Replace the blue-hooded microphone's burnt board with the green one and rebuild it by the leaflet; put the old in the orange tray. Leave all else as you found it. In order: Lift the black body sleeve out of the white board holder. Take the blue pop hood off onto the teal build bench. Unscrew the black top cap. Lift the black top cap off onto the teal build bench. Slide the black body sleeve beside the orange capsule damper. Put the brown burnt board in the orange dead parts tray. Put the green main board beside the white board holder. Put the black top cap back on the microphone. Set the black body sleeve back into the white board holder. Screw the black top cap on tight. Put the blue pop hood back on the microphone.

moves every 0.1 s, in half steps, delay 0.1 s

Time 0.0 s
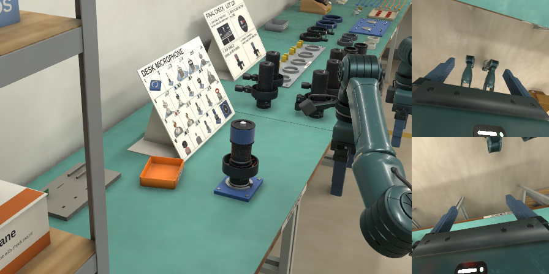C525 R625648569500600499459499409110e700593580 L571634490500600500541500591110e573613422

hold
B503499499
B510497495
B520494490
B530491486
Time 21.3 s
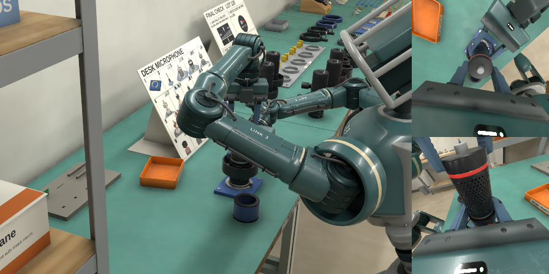C525 R529674586460525412409500542053e621654659 L529652588500600500599500513052e502613520

L498500500500388500500
L498500500498386502500e511472493
L498502500498386502500
L498502500498386502500
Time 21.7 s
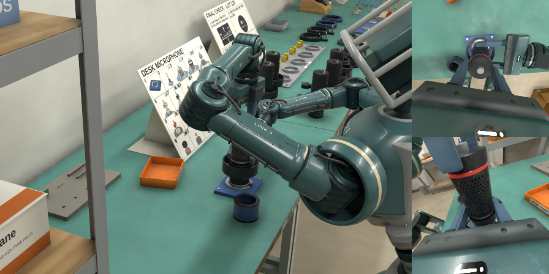C525 R529674585459525412409500542053e621654659 L529652588501600500558499582052e503608518

L498502498498388502500e515472493
L498502498498388502500
L500502498498388502500
L500502498496386500500e520470496
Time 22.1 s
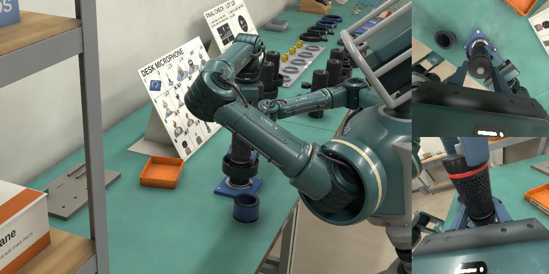C525 R529674585459525412409500542053e621654659 L529652588500600501478499598052e506602516

L500502498496386500500
L500502498498386500500
L500502498498388500500e522470496
L500502498498388500500
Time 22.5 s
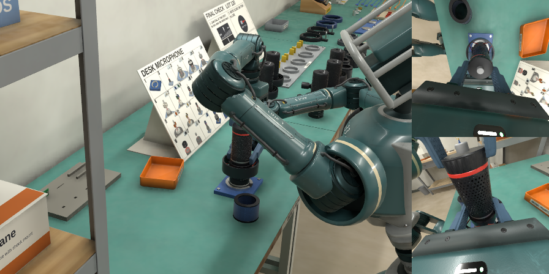C525 R529674585459525412409500542053e621654659 L529652588500600501408500540052e511595515

L500502498498388500500
L500502498498386500500e530468500
L500502498498386500500
R500500502 L500502500498388500500
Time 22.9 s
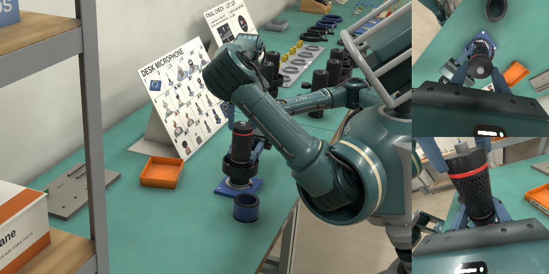C525 R529674585459525412409500542053e621654659 L529652588500600500405500468052e516590514

L500502500498388500500e536468503
L500502498498388500500e526478502
L500502498498388502500e510494501
L500502498498388502500e502498502
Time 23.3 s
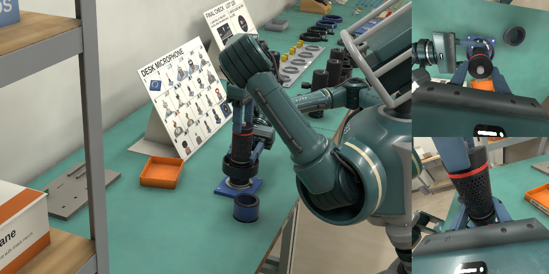C525 R529674585459525412409500542053e621654659 L529652588501600500459501409052e522584514

L500502498498388502500e502498502
L500502498498388502500e502500502
L500502498498386500500
L500502498498394500500
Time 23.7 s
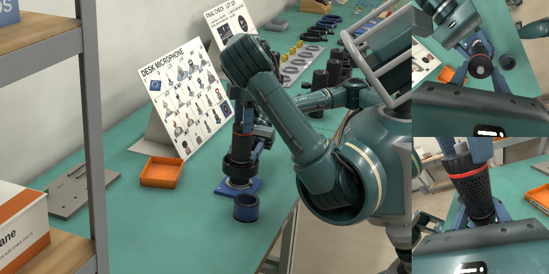C525 R529674586459525412409500542053e621654659 L529652588500600501539501408052e522584514

L500502500498432500500
hold
hold
L500502498498500500500
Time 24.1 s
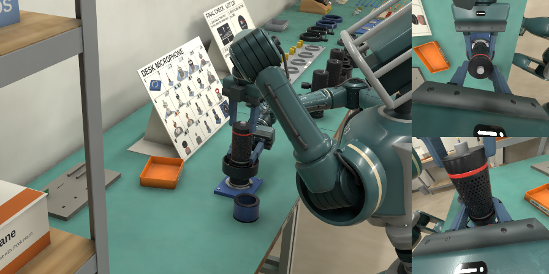C525 R529674586459525412409500542053e621654659 L529652588500600501580500439052e527581514

hold
hold
L500502500498502500514
L500502500498502500509
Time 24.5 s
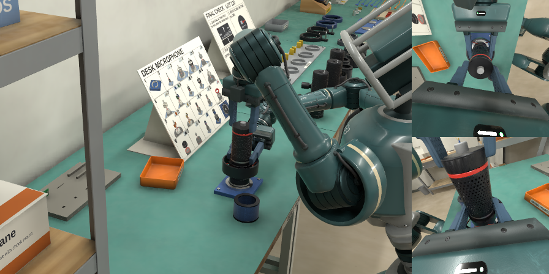C525 R529674586459525412409500542053e621654659 L529652588500600501580501440052e527581514

L500502500
hold
L500500500500508500500
L500500500500548500500
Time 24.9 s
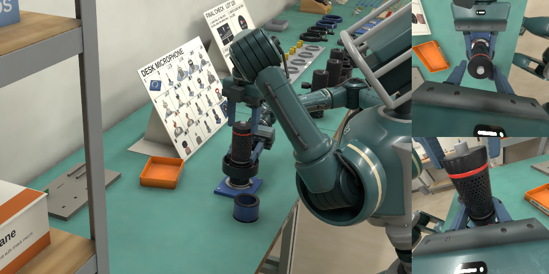C525 R529674586459525412409500542053e621654659 L529652588500600500580500439061e527581515

L500500500500590498500
L500500500500608498500
L500500500500612500500
L500500502502614500500
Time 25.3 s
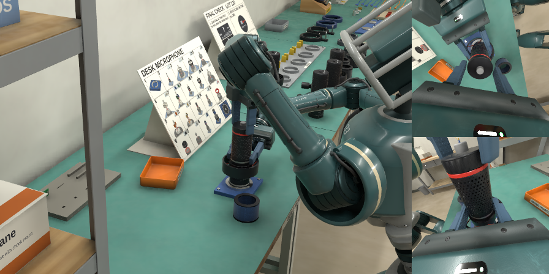C525 R529674586459525412409500542053e622654659 L529652588500600500527500404061e519587514

L500500500500614498500
L500500500500612500500e474528502
L500500500502612500500
L500500500502614498500
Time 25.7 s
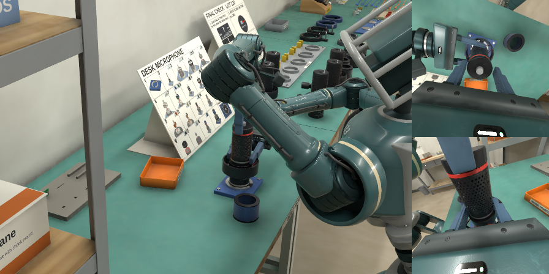C525 R529674586459525412409500542053e622654659 L529652588500600500456500410061e514592515

L500500500500614498500e478528506
L500500502500612500500
L500500502500612500500
L500500500500614500500
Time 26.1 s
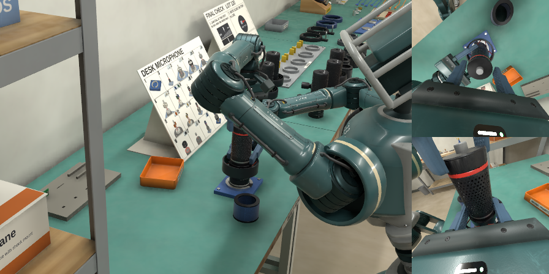C525 R529674586459525412409500542053e622654659 L529652588500600500401500483061e508600516

L500500500500614498500e484524503
L500500500500614498500
L500500500502612500500
L500502500502612500500
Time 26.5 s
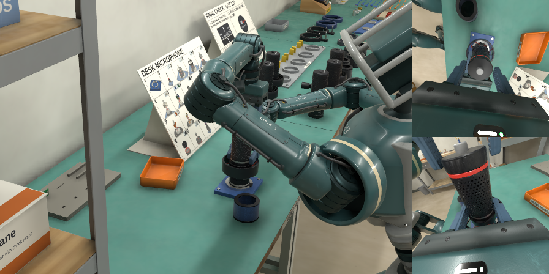C525 R529674586459525412409500542053e622654659 L529652588500600500421500562061e504606518

L500500500500612500500e491522507
L500500500498614500500
L502500500500614498500
L500502500500614498500e491524507
